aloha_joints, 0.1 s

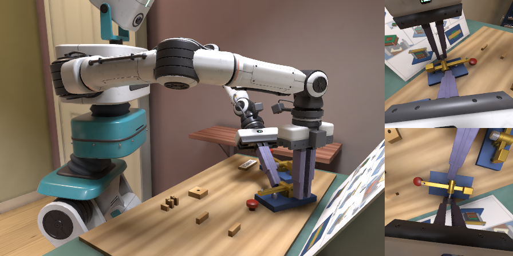R joints 98 25 -111 54 -75 80 -96, 616 -245 55, 1 -2 -100, 84 54 0, 14. L joints 103 -1 -131 75 -31 7 -34, 565 -174 48, 30 -70 -65, -92 -39 0, 0. Torso joints 308. Base. Camera 444 -926 359, -13 97 -22, 99 14 0
[1.794, -0.011, -2.291, 1.313, -0.544, 0.118, -0.598, 0.00, 1.713, 0.435, -1.930, 0.939, -1.309, 1.405, -1.682, 0.11, 0.308, 0.000, 0.000, 0.000]

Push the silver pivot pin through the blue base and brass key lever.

[1.784, -0.021, -2.284, 1.290, -0.545, 0.124, -0.600, 0.00, 1.717, 0.439, -1.924, 0.986, -1.296, 1.407, -1.651, 0.00, 0.308, 0.000, 0.000, 0.000]
